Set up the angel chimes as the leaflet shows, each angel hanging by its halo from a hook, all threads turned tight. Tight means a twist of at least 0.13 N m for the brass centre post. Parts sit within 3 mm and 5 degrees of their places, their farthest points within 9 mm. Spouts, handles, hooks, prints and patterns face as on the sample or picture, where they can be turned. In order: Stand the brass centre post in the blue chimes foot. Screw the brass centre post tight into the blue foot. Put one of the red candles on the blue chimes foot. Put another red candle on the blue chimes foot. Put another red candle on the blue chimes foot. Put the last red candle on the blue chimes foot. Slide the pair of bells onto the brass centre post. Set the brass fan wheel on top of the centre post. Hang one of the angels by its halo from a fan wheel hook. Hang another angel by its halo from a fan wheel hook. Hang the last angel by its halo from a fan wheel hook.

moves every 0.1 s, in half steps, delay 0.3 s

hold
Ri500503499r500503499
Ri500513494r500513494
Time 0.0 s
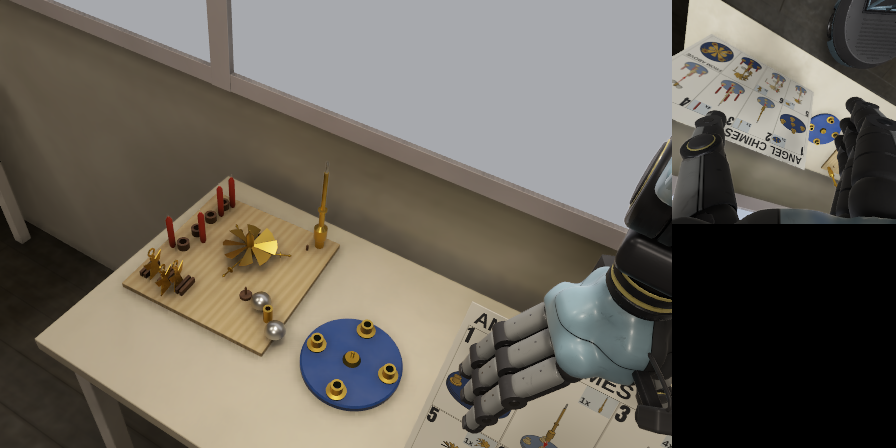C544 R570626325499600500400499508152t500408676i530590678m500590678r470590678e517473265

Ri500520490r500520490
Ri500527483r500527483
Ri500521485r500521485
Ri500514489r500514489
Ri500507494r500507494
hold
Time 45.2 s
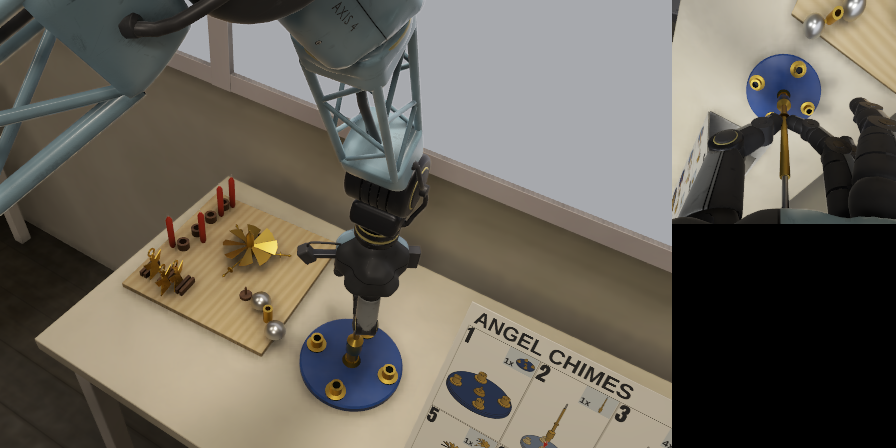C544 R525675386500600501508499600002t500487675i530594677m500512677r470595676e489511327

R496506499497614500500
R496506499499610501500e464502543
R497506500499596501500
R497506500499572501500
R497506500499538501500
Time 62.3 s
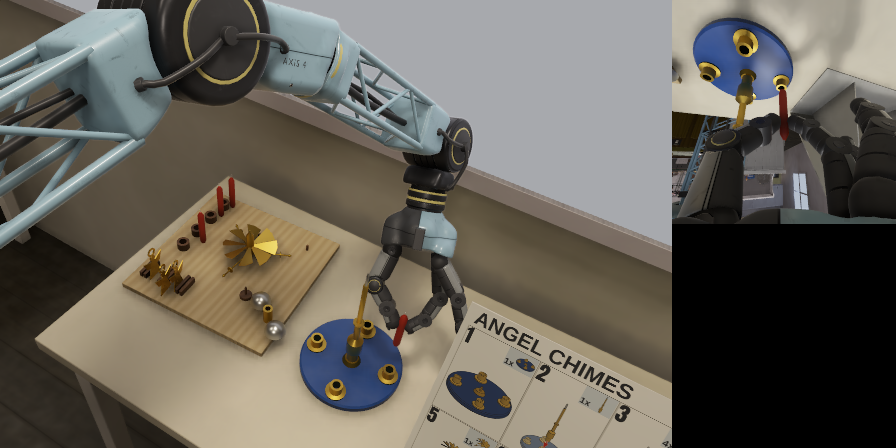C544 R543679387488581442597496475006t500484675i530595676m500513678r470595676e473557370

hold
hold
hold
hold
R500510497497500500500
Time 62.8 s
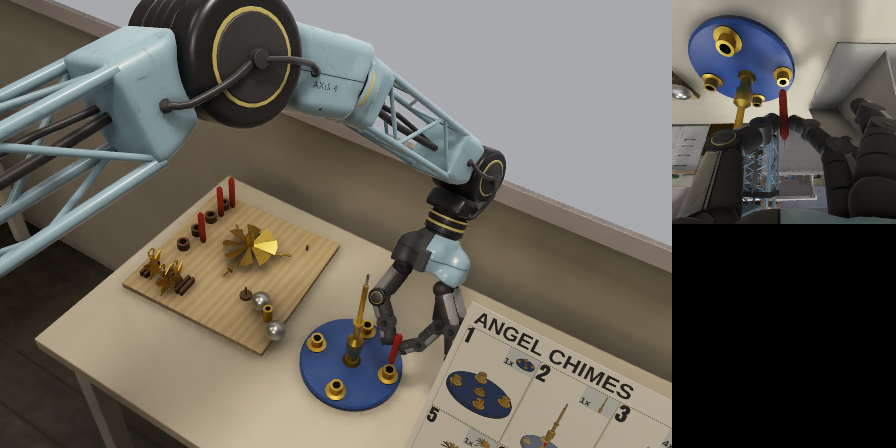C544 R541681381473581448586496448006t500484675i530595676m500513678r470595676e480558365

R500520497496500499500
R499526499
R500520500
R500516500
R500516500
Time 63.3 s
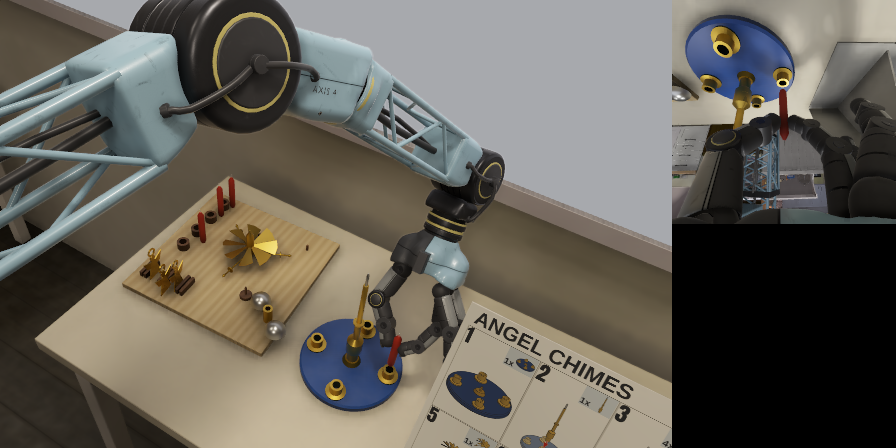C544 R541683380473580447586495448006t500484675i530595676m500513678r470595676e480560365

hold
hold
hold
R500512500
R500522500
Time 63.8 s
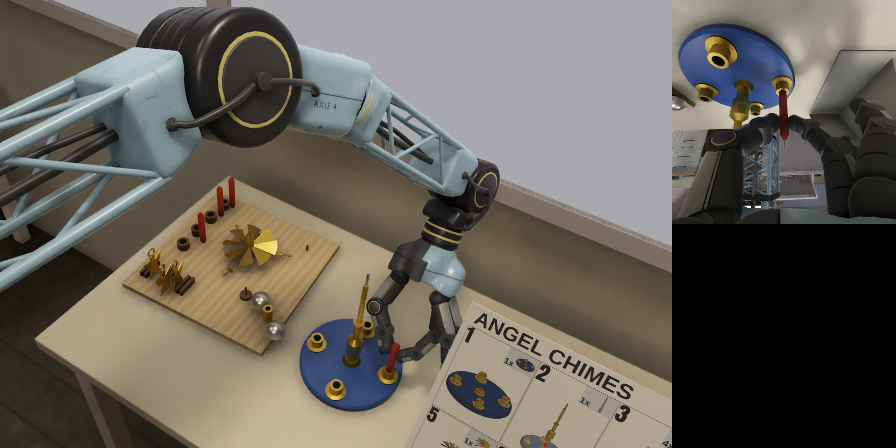C544 R541687381473580447586495449006t500484675i530595676m500513678r470595676e480564366

R499530501
R499528501
hold
R500508500
hold
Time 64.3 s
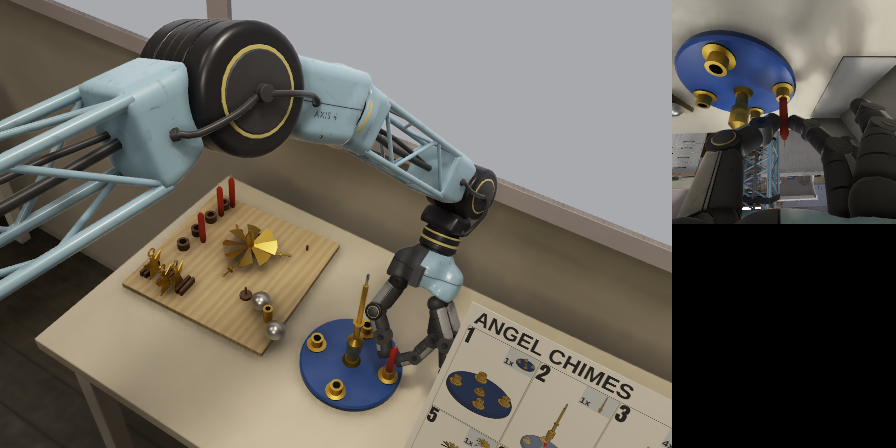C544 R541691381473580447586495449006t500484675i530595676m500513678r470595676e481567366

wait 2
Rt500509497m500485494
R499506499t500501500m500499500
Rt500499500m500501500
R499504499
Rt500499500
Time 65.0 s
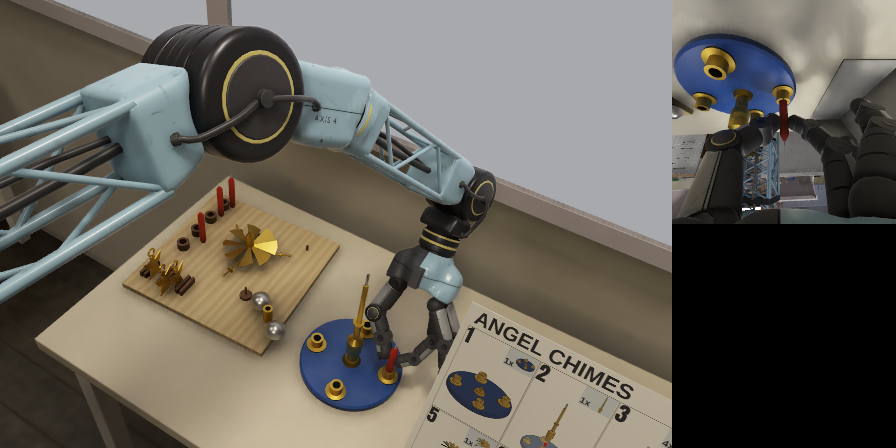C544 R541691381473580447586495449006t500484675i530595676m500514678r470595676e481568366

R501494501t500498500i500502499m500500499r500502499
R507480510t500495500i500504498m500505500r500504498
R514462520t500491500i500516492m500508500r500515492
R514452526t500494500i500520489m500506500r500517491
R508452523501496499500i500516490r500516490
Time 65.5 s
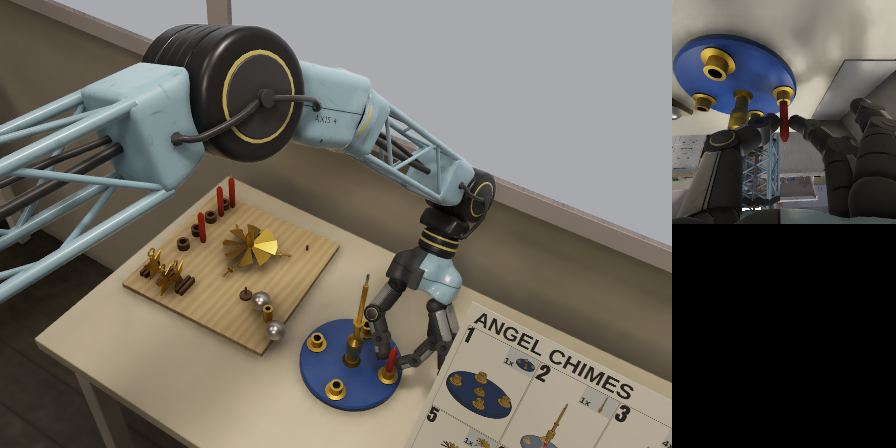C544 R541691381473580447586495449011t500482676i530595676m500516678r470595676e481568366

R494448523504488499500i500514490r500514490
R477440528507478496500i500510492r500512491e462418515
R455444540509472497500
R441454551510470496500i500502498r500504497
R422472561510470496500i500504496r500501499
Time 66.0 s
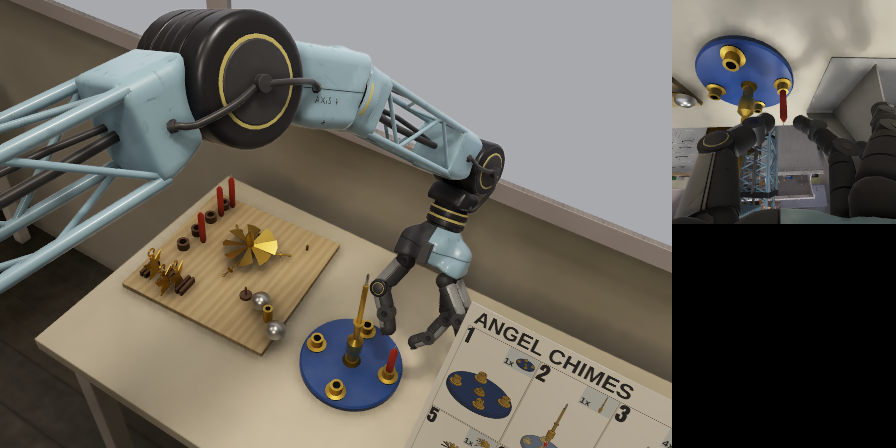C544 R543681386475581447587495451024t500475676i530617663m500523678r470616664e479563366

R408482566510470496500
R398492567510470499500r500501499
R397496566510472499500r500502498
R397502563510474499500
R396502562510474499500
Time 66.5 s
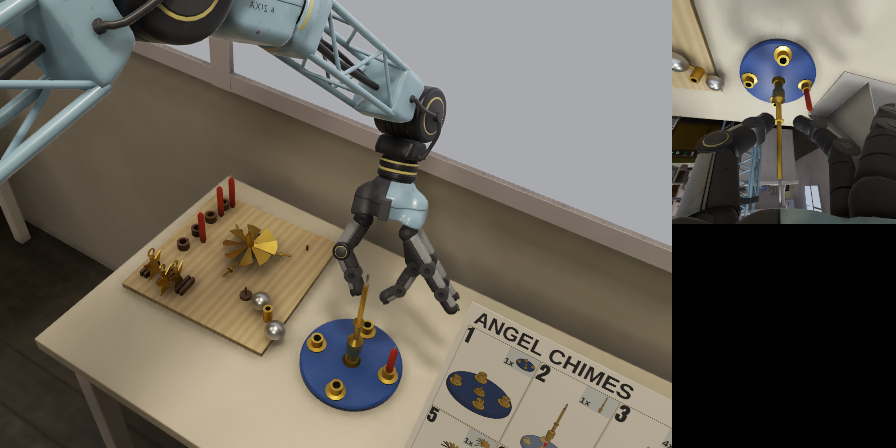C544 R528671399491586450596495474024t500475676i530622660m500523678r470623659e463543372

R396504562511472500500r500503497
R396506562511472500500
R394508560510474502500
R396508562510474502500
R397510560510474502500
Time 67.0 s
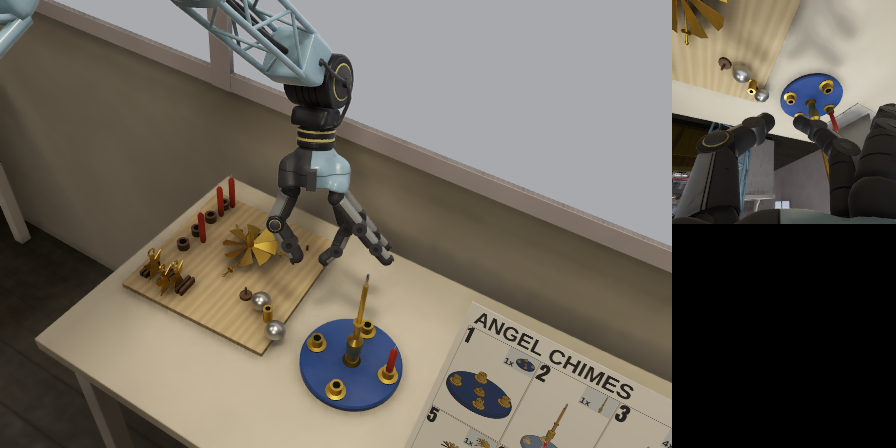C544 R502671415503590457600495498024t500475676i530622660m500523678r470623659e444532377

R396510562510474502500e449488507
R396512562511474503500e452492508
R403514563511474503500
R408518563510474504500
R414522563508476503500
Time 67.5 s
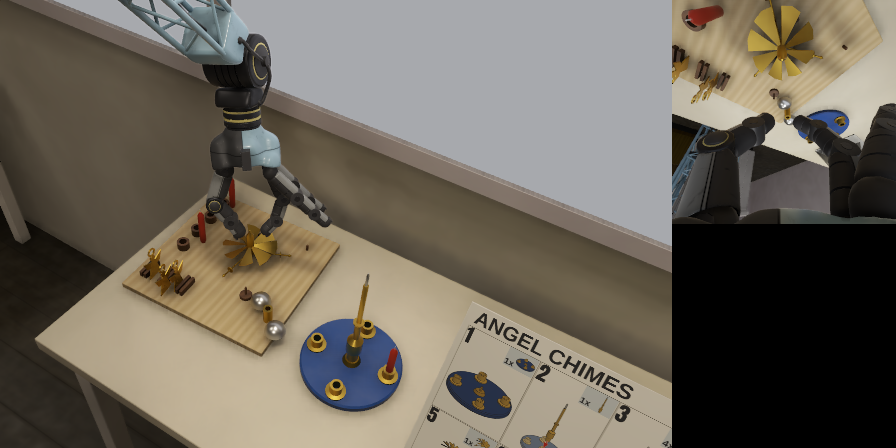C544 R476674430511594467598495520024t500475676i530622660m500523678r470623659e428528380

R434522555507480504500
R455518540506486503500
R480512522
hold
R500500500
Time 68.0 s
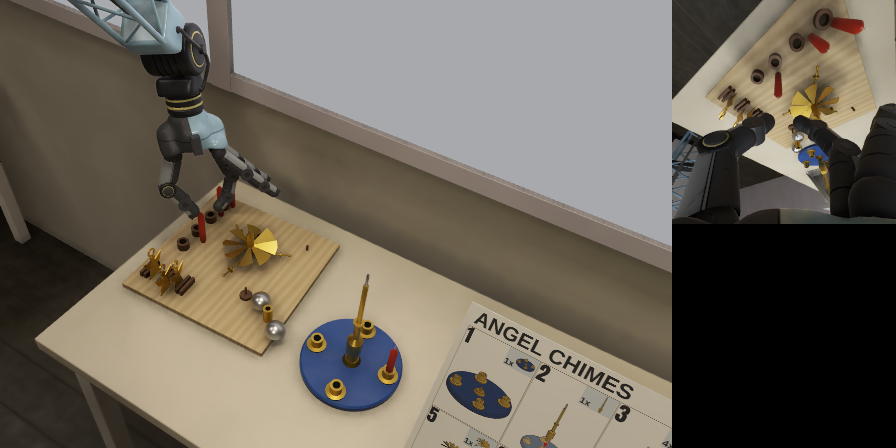C544 R454678446515596476592496540024t500475676i530622660m500523678r470623659e417530384

hold
hold
R500522500500498500500
R500544503
R499556501
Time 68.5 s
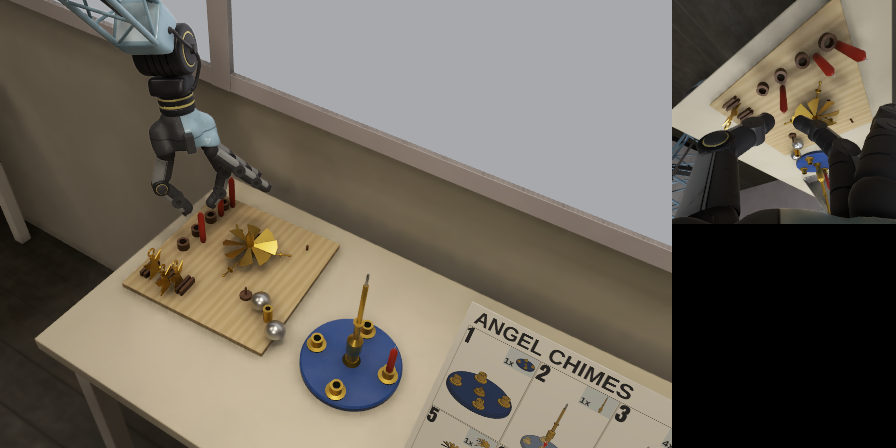C544 R451680449515596478590496543024t500475676i530622660m500523678r470623659e416532384

R500548503
R501528499
R501512499
hold
hold
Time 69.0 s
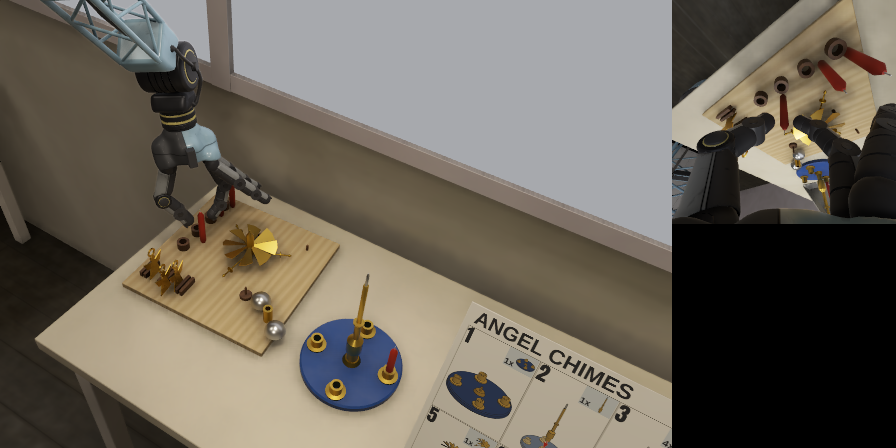C544 R451689449515596478590496543024t500475676i530622660m500523678r470623659e416539387

Rt500503500i500503497m500497500r500502498
Rt500504500m500495500
Rt500504500
Rt500504500m500495500
Rt500504500m500495500
Rt500504500m500495500
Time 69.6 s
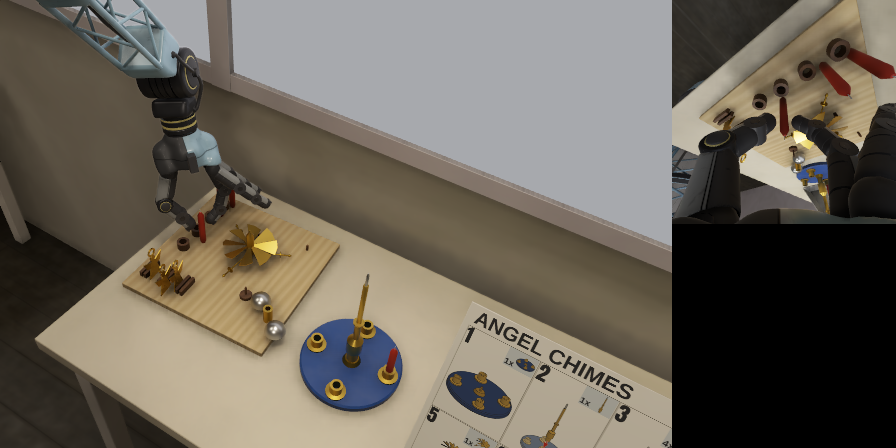C544 R451691449515596478590496543019t500478676i530621660m500520678r470622660e416540387

Rt500504500m500495500
Rt500500501m500499499
Rt500506497i500502498m500489495r500501499
Rt500513494i500498501m500478490r500498502
Rt500518491i500495504m500473486r500494505
Rt500517492i500494505r500492506
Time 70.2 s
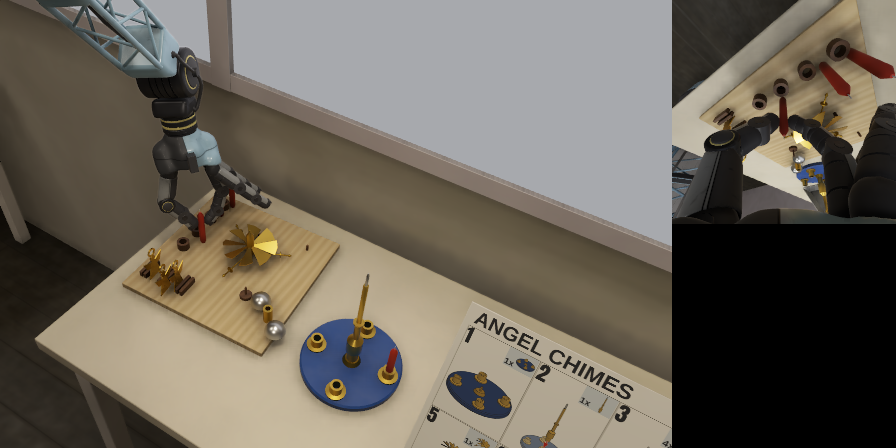C544 R452690449515596478590496543010t500482676i530621661m500515679r470621660e416540387

R500490500i500495503m500473487r500492506
R500470500i500496502r500493505
R503452497i500497502r500493504
R509446489i500492505r500494504
R522448476t500517493r500495503
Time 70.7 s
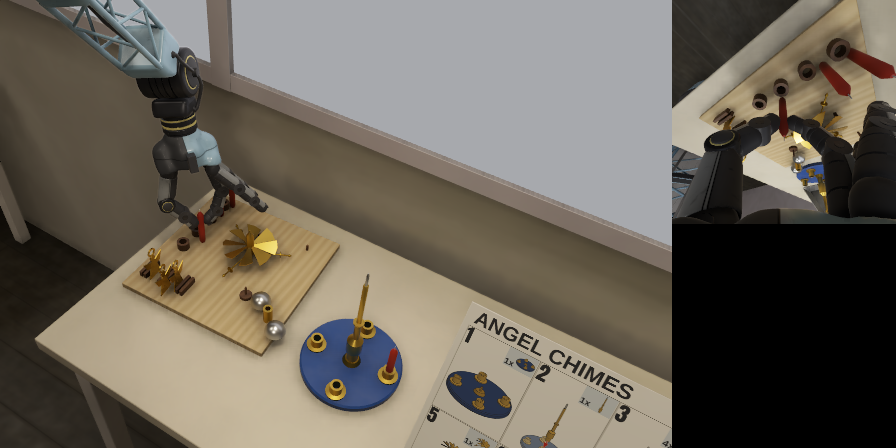C544 R451690449515596478590496543006t500484675i530612668m500513677r470613667e416540387

R540452461500500500500i500495503r500494503
R558458445i500497501r500497502
R571470432i500498501r500497502
R579482424i500497501r500497501e550458468
R581492422i500496502r500499500
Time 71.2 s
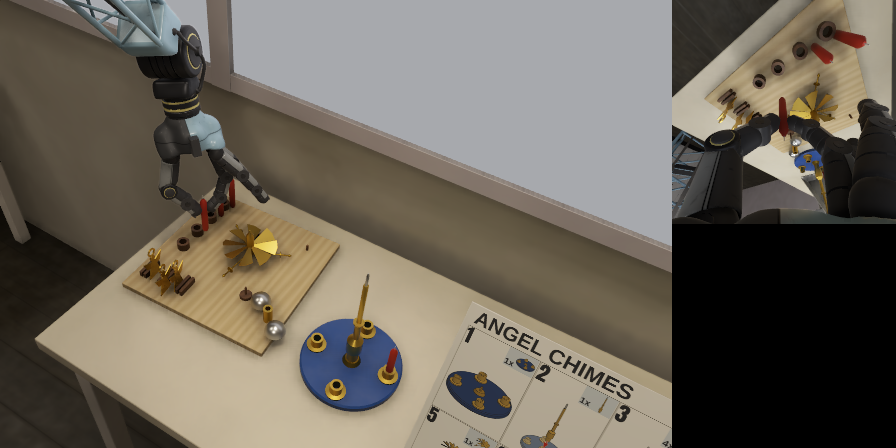C544 R456678445515597479590495544006t500483675i530603673m500513677r470604672e418528383

R582498421r500499500
R579504421i500497501r500497501
R581506422
R581508422i500498501r500496502
R581512422
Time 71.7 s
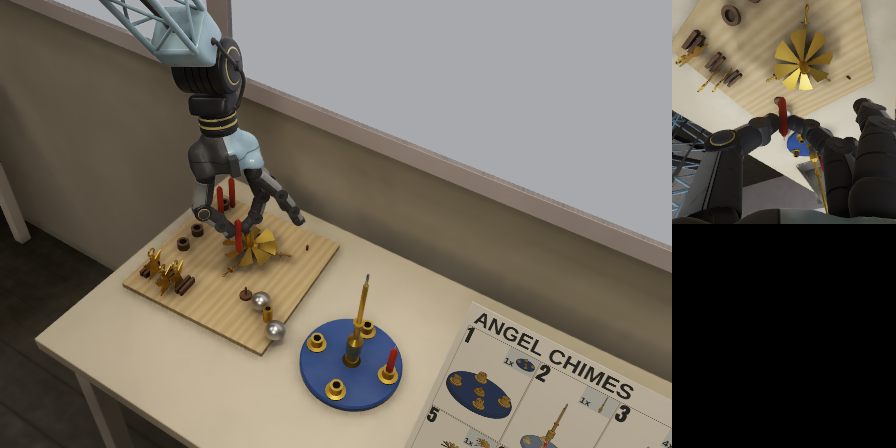C544 R474674427515597479590495544006t500484675i530598675m500513677r470600674e429518375

R579514421
R578516425
R574516429
R563516439
R549512453
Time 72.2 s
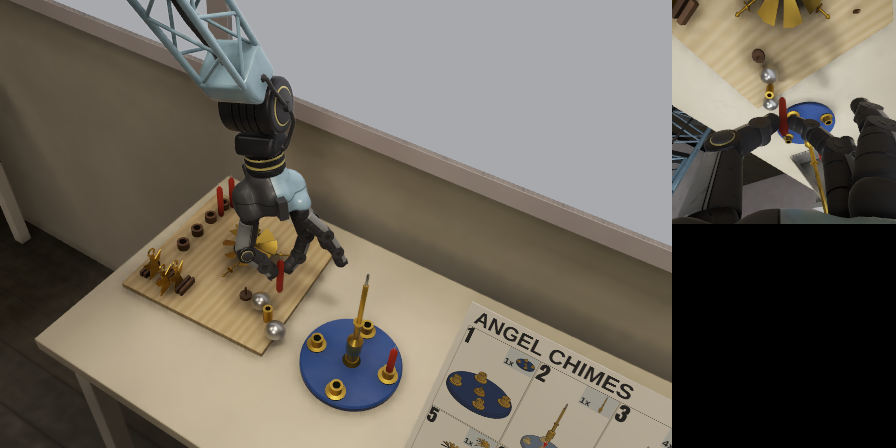C544 R495676407515597479590496544006t500484675i530595676m500513677r470596676e441515369

R532506470
hold
hold
R499500501
hold
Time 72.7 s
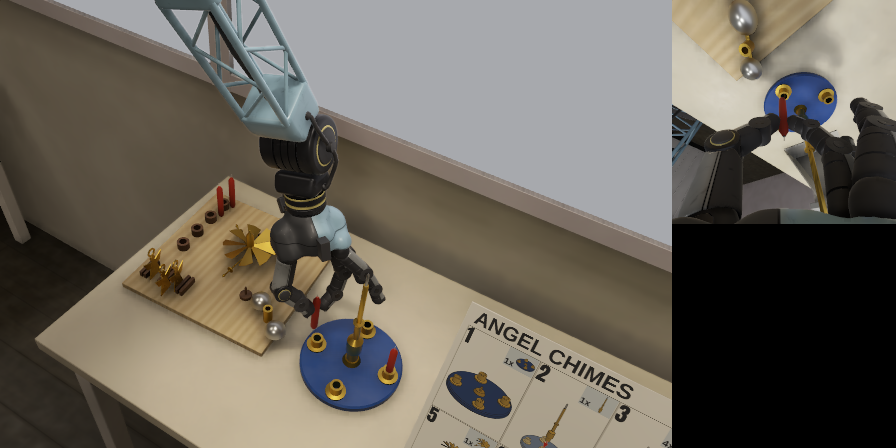C544 R509680394515597479590496543006t500484675i530595676m500513677r470595676e451516365

R501502499
R503512497
R504524496
R504526496
R501522499
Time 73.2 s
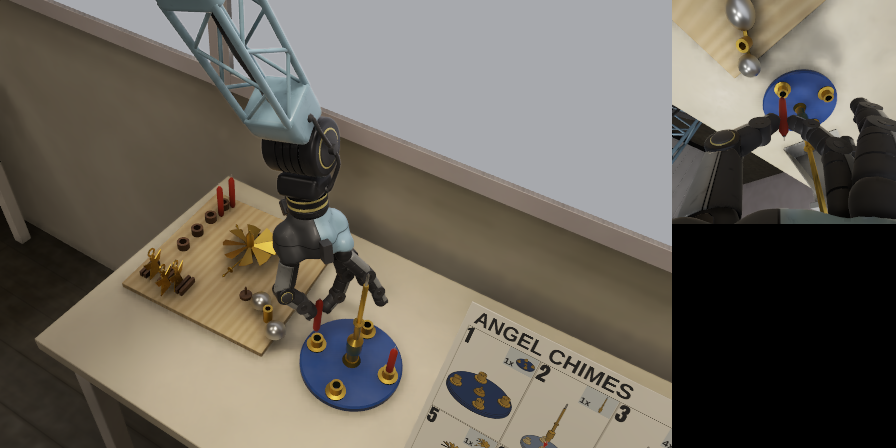C544 R509680393515597479590495543006t500484675i530595676m500513677r470595676e451516365

R500516500
R500516500
hold
R500504500
hold
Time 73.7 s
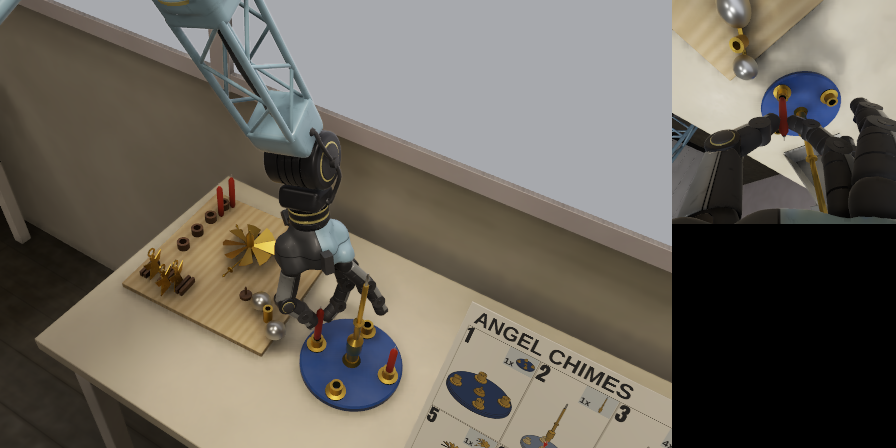C544 R510685393515597479590496543006t500484675i530595676m500513677r470595676e453520367

hold
R500512500
R500522500
R499530501
R499528501
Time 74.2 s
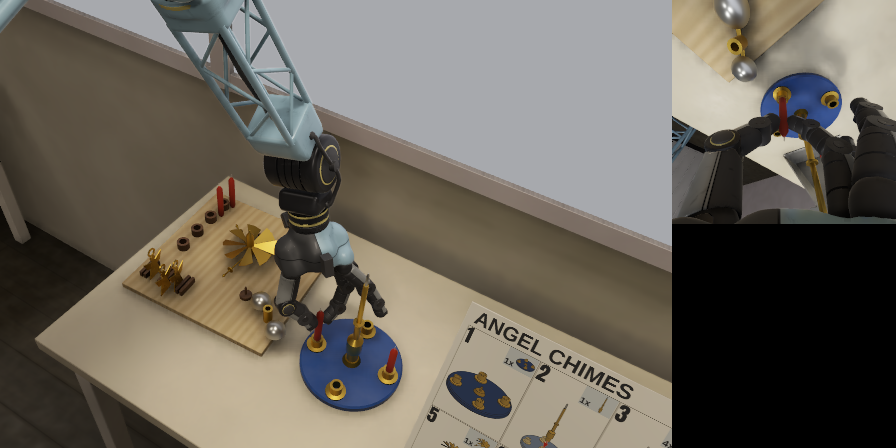C544 R510686393515597479590495543006t500484675i530595676m500513677r470595676e453520367

R499520499
hold
hold
R500510500t500508497m500486495
R499508499t500499500m500499500
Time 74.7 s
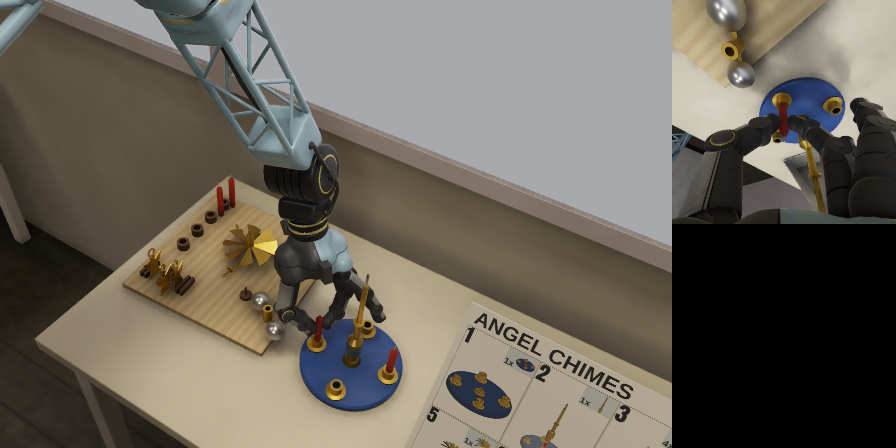C544 R510690393515597479590495543006t500484675i530595676m500513677r470595676e454524369

R499506499m500501500
hold
R500502500t500499500
R500494500m500500499
R500476500t500495500i500502499m500504500r500502499e502482490
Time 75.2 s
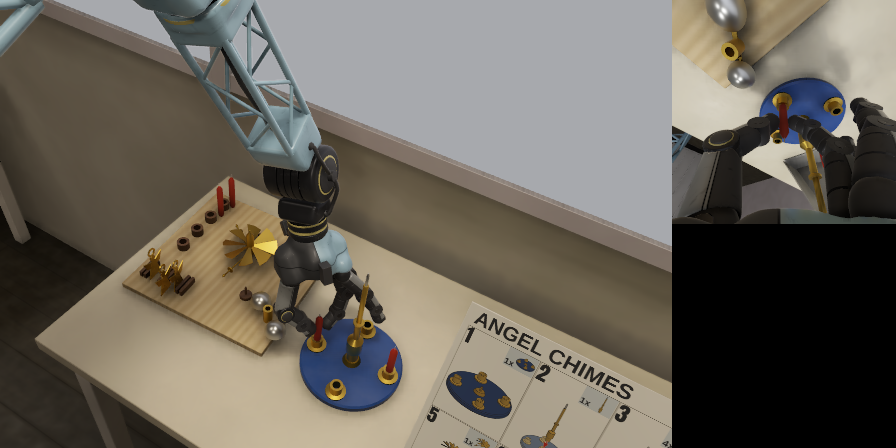C544 R510691393515597479590495543010t500482675i530595676m500515678r470595676e454524369

R500454500t500492500i500515491m500508500r500515492e496464482
R499438501500502500500i500520488r500517490e491454479
R494436508t500497501i500522486r500516490e483456480
R481442527500504500500i500515489m500501501r500514490e476466490
R465452545500506500500i500509493r500512490e467478501
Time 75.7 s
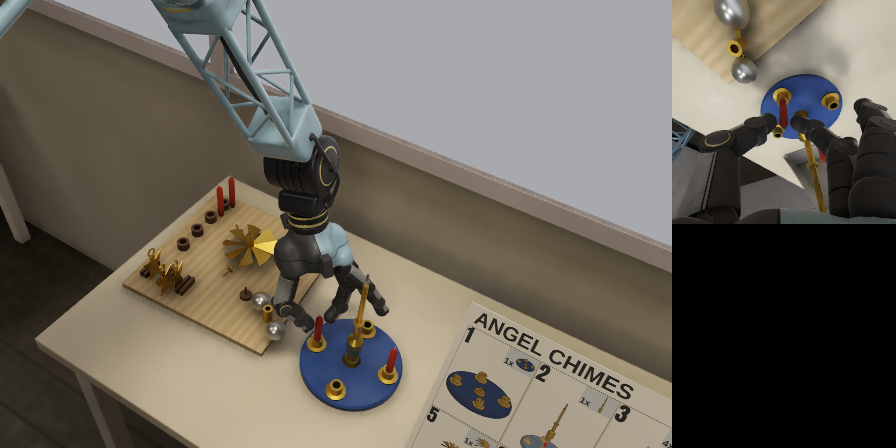C544 R510685393515597479590495543020t500477675i530603672m500520678r470604672e453521367

R449462568499508499500i500504496r500509493e459492515
R439476584497510500500e456508526
R433486592499512501500i500504496
R433492595500514500500i500505496
R430498595500514500500
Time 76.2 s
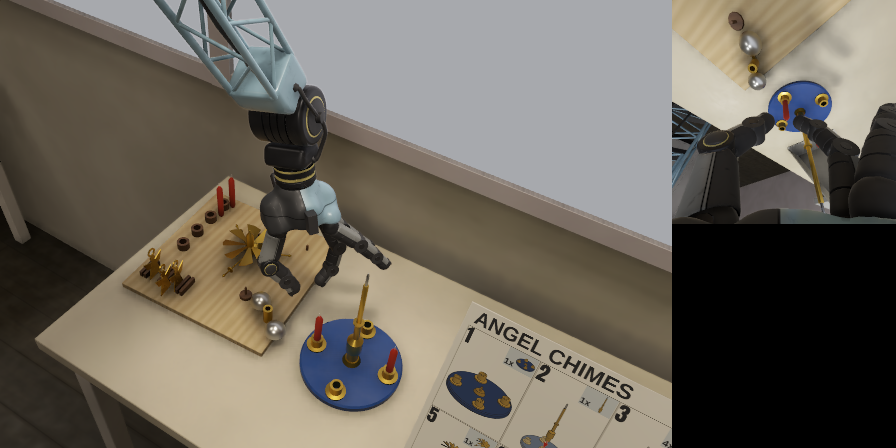C544 R502673403515596478592495539025t500475676i530621660m500523679r470623658e447513365

R429502596500512500500
R430506595501512501500i500501499
R433506595501512501500
R432510593501512501500
R432514593500512500500
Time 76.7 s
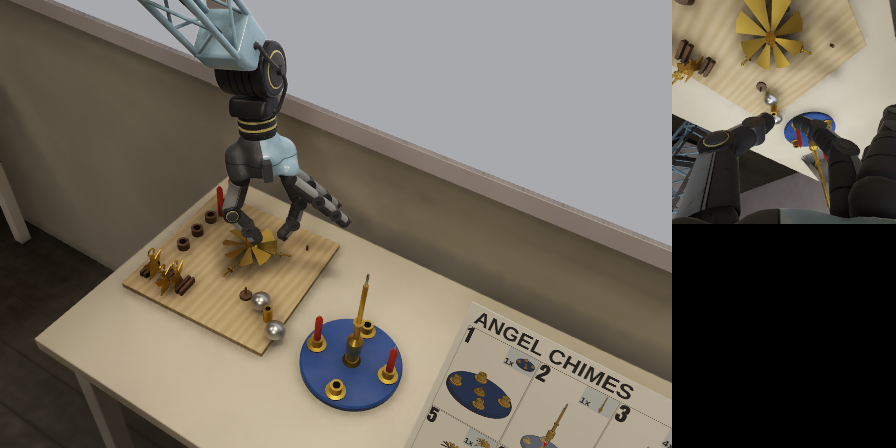C544 R485672427512596476596495528024t500475676i530625657m500523679r470624657e435520374

R432516596501512499500
R436518595501512499500
R442522592501512501500
R449524585501512501500
R463524571501510501500
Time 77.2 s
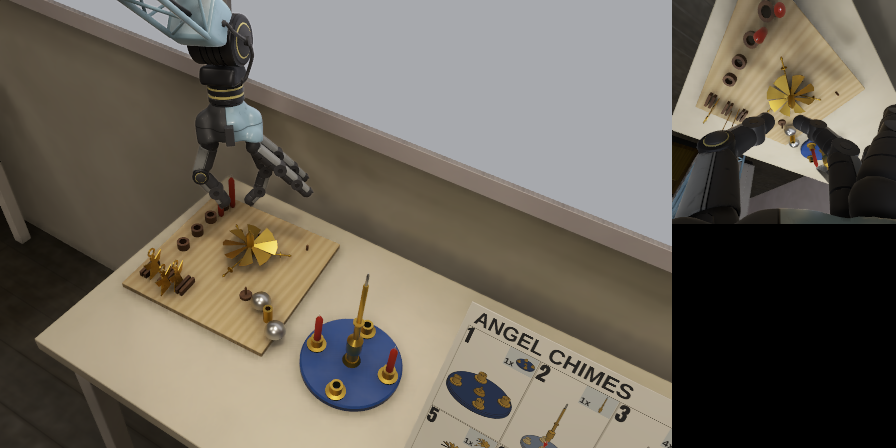C544 R468674451509596475598495518024t500475676i530625657m500523679r470624657e426534383

R473520553503506500500
R488512528
hold
hold
hold
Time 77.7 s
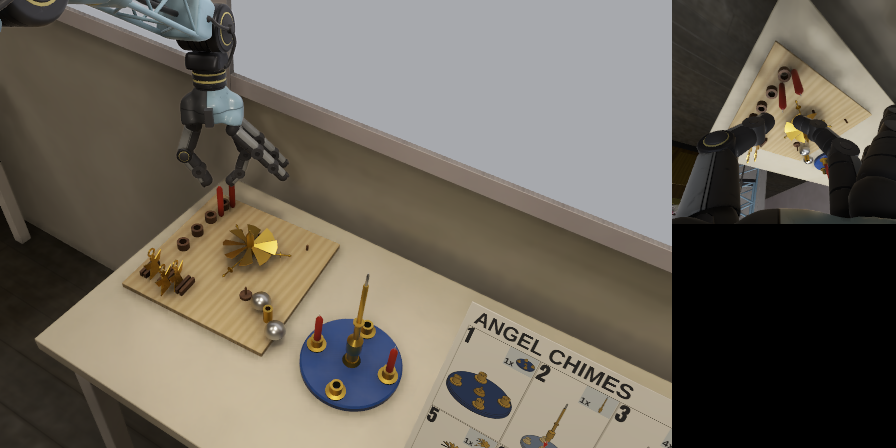C544 R457680469507596474599496510024t500475676i530625657m500523679r470624657e422553390

R500500500
R500508500
R500522500
R500534500499502499500
R500538500
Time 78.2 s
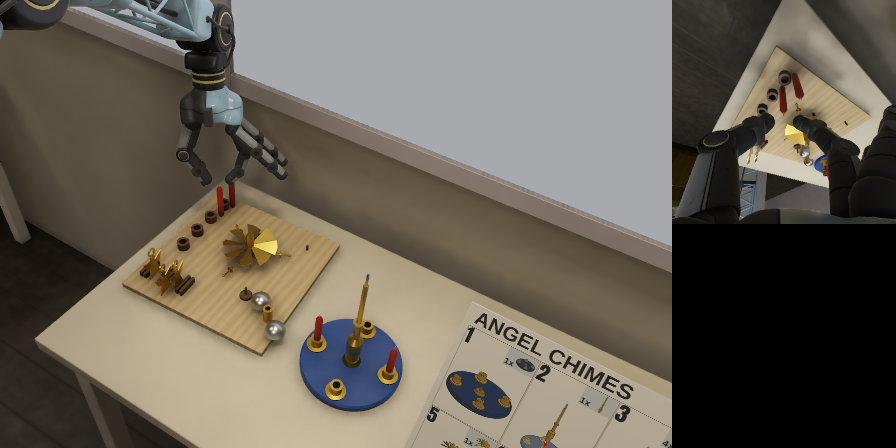C544 R457680469507597475599496510024t500475676i530625657m500523679r470624657e422554390

R500536500
R500534500
R500526500
hold
hold
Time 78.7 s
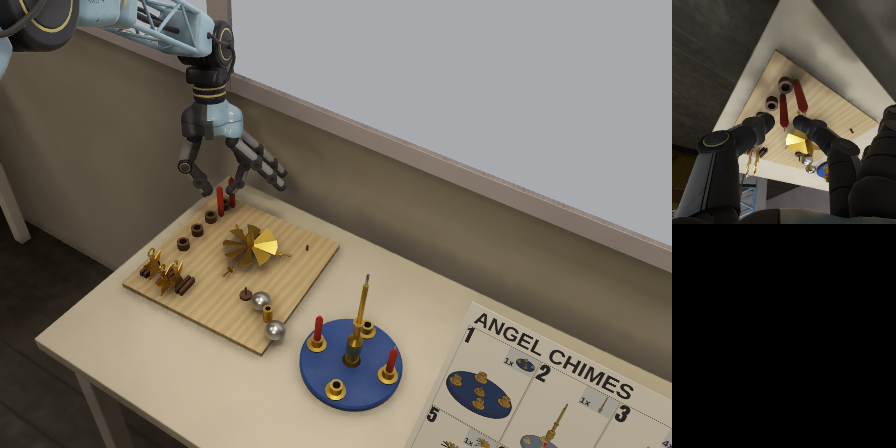C544 R457688469507596474599495509024t500475676i530625657m500523679r470624657e422561392

R500498500
hold
Rt500502500m500497500
Rt500505500m500494500
Rt500505500m500494500
Rt500505500m500494500
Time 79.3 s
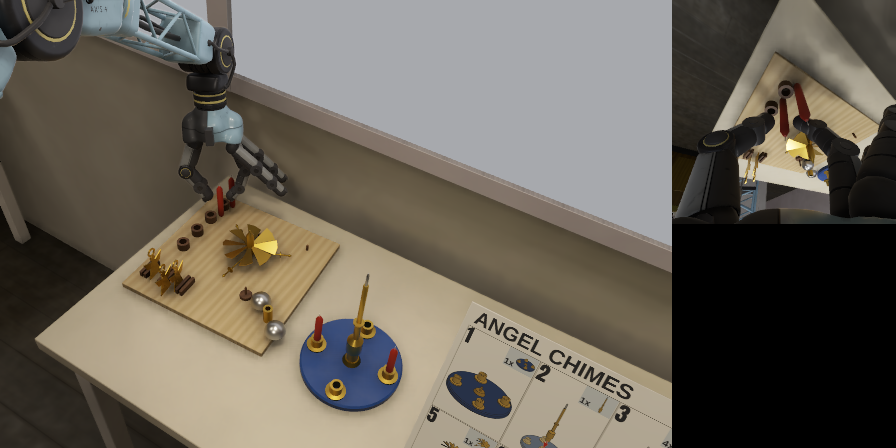C544 R457691469507596475599495509024t500475676i530625657m500523679r470624657e423564392

Rt500505500m500494500
Rt500505500m500494499
Rt500501500m500498499
Rt500507497i500497503m500488495r500499501
Rt500513494i500493506m500478489r500495504
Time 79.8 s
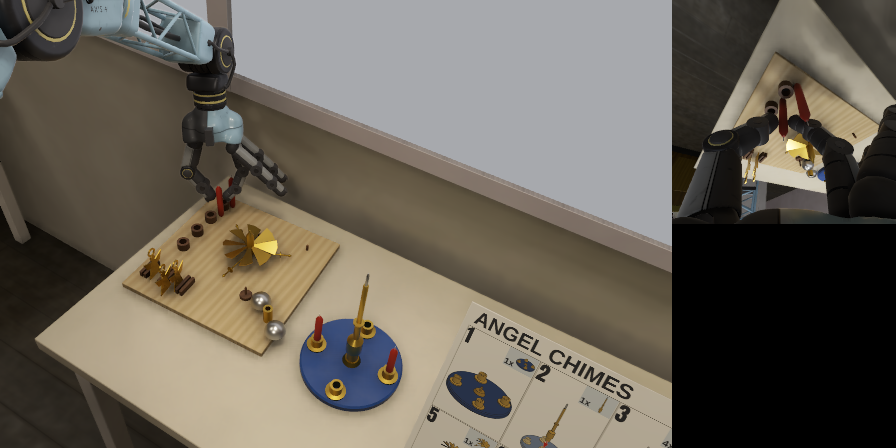C544 R457691469507596475599495509011t500481676i530625657m500515679r470624657e422563392

Rt500518491i500493506m500471485r500492507
R500496500i500492506r500493506
R500478500t500517492i500492506r500492506
R501458499i500492506r500491506
R509444492i500492505r500493505
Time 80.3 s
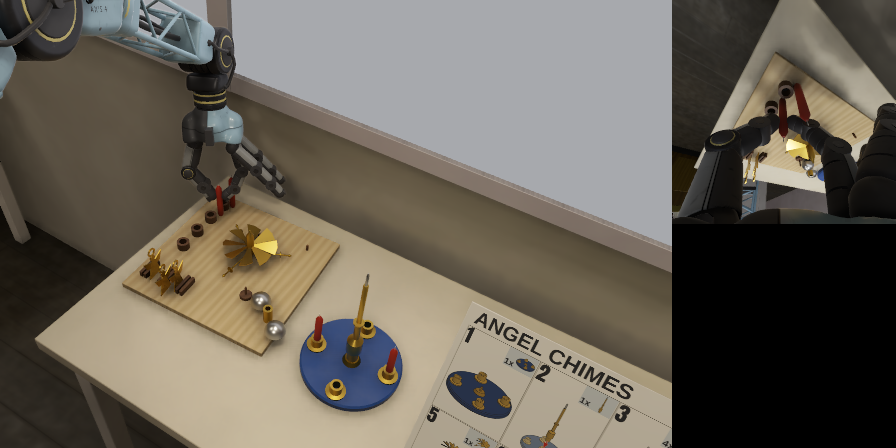C544 R457691469507596475599495509006t500483675i530619662m500513678r470620661e422563392

R519442479i500492505r500492505
R540444464i500492505r500492505
R562448446499500501500i500492505r500495503
R579460432i500494503r500496502e543430470
R591472427e552438467
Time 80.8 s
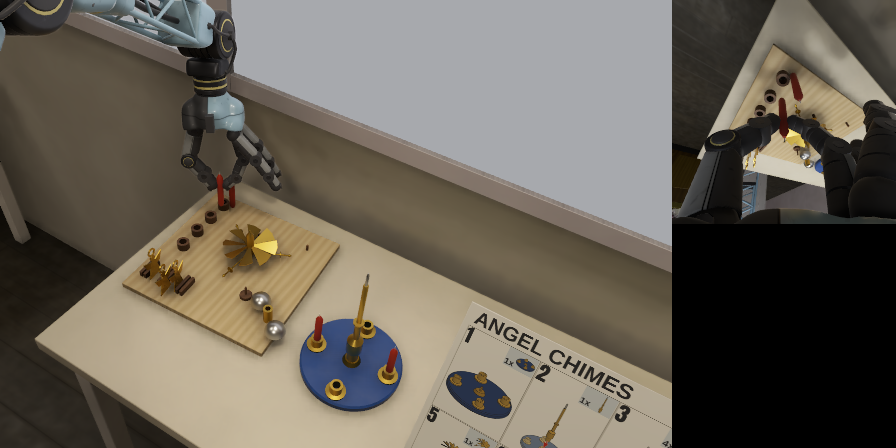C544 R459681467507597475599495509006t500484675i530607670m500513678r470608670e422554390

R591484424r500497501
R591492421i500497501r500497501
R589498420i500496501r500496502
R591504418i500496501r500495502
R588508418
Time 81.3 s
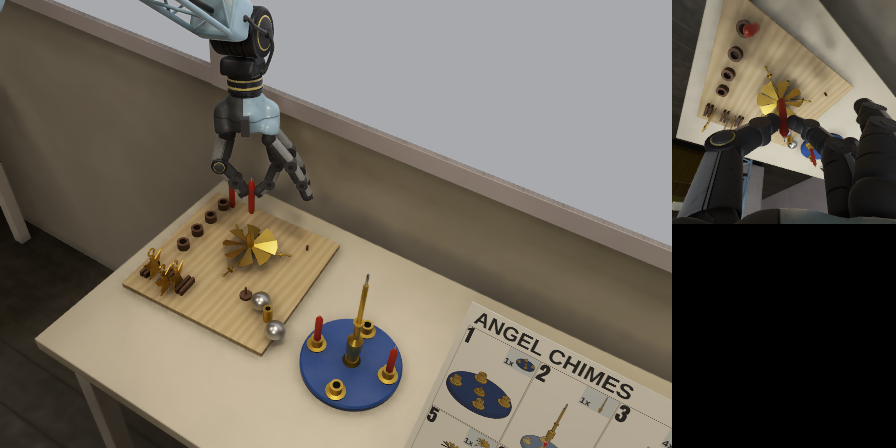C544 R478672452507597475599496509006t500484675i530599675m500513678r470601674e432538383

R587512417500498500500
R587512417
R588514415
R588518418
R586518420
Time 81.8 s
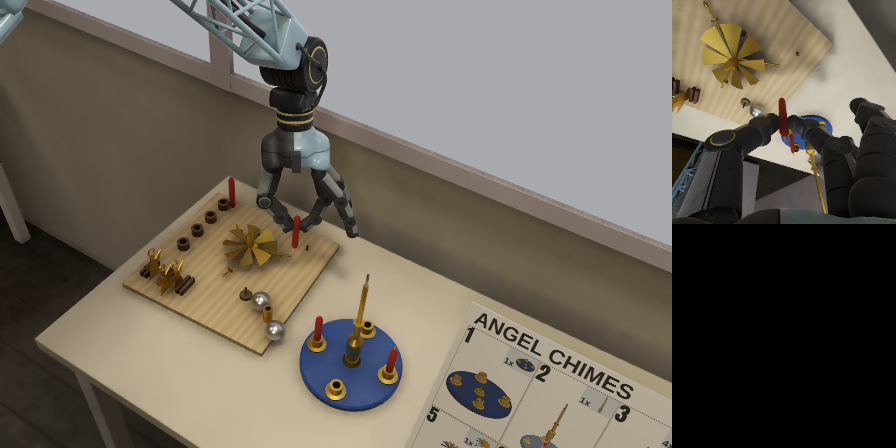C544 R500673431507597475599496510006t500484675i530594676m500513678r470595676e444531377

R582520421
R578518428
R563516442
R546512456
R523506475
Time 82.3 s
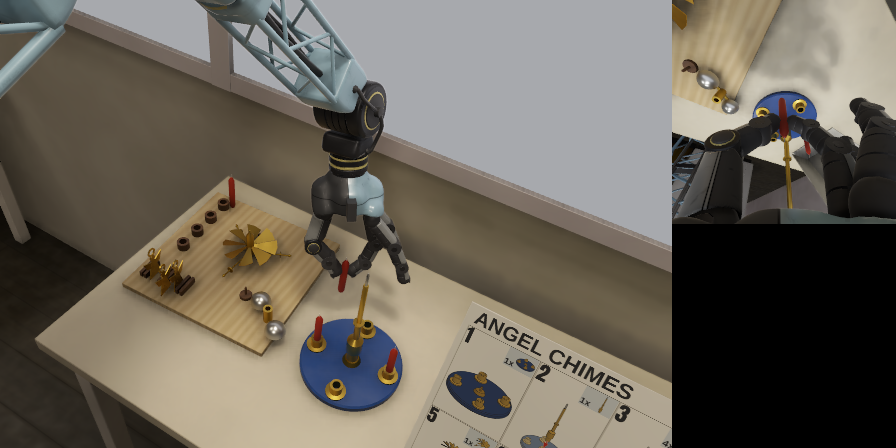C544 R522678411506597475599496510006t500484675i530594676m500513678r470595676e458530370

hold
hold
hold
hold
R501510501499500499500
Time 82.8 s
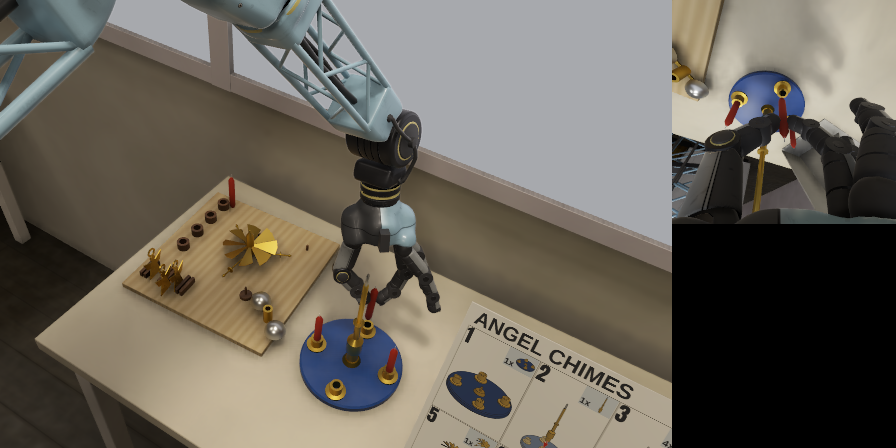C544 R532680401506597475599496510006t500484675i530594676m500513678r470595676e465531366

R503520503499500496500
R500524503499500496500
R500518500
R499516499
R500516500
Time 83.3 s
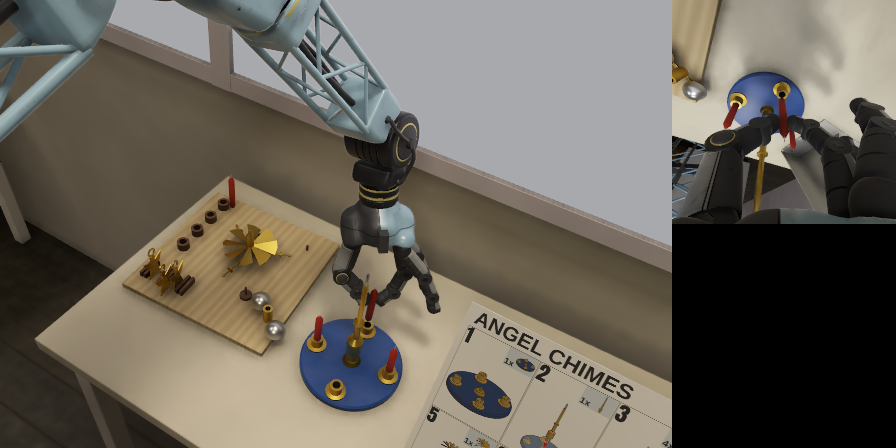C544 R532682402508596474599495510006t500484675i530594676m500513678r470595676e464533367

R499512501
R500504500
hold
hold
hold
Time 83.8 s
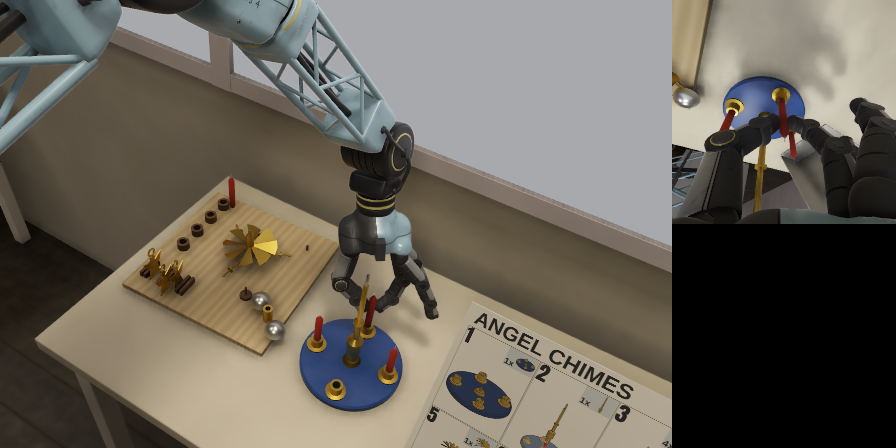C544 R532686402509596474599494510006t500484675i530594676m500513678r470595676e464535369

R500510500
R500522500
R497530500
R497528500
R499518499
